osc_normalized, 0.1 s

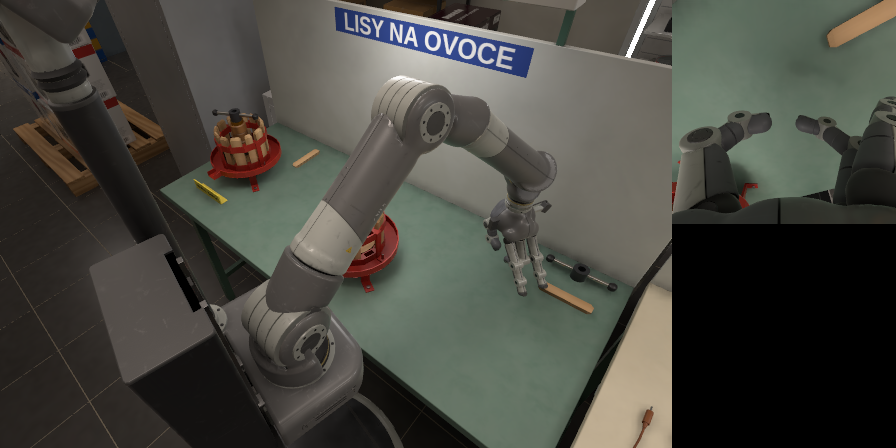R 664 -18 97, 0 0 -100, -30 -95 0, 29, tips 0 -28 158, 30 121 160, 0 25 160, -30 125 157. Base. Camera -43 -370 926, 36 61 -70, 82 -57 -7

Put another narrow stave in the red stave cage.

[0.063, -0.084, -0.042, 0.003, 0.005, -0.237, 0.62, 0.000, 0.000, 0.000, 0.000, 0.000, 0.000, 0.000, 0.000, 0.000, 0.000, 0.000, 0.000, 0.000, 0.000, 0.000]
